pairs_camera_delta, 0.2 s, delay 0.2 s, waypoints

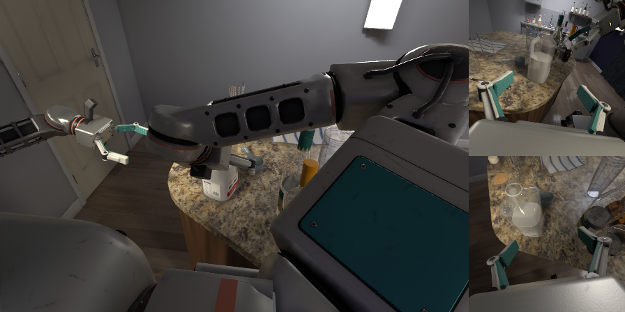R -27 30 605, 23 25 94, 96 6 -26, 136. L -293 -31 739, 95 31 2, -17 58 -80, 143. Camera 590, 0 -81 -59

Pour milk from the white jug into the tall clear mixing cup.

R: position x=-44 y=+30 z=+57 rotation rx=+4.4 ry=+5.4 rz=+7.0 grip=+5 | L: position x=-1 y=+0 z=+0
